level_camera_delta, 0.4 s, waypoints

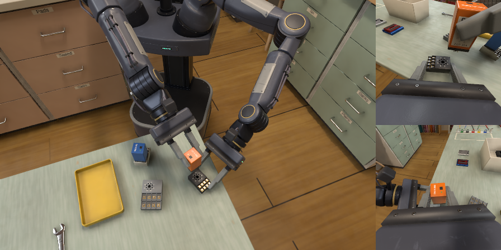R 6 553 287, 52 55 -65, -79 0 -62, 35. L 38 651 277, -65 48 -60, -68 0 74, 59. Camera 669, -1 82 58, 100 1 0

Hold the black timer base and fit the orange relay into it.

R513535493499498500465 L498503504500506500491
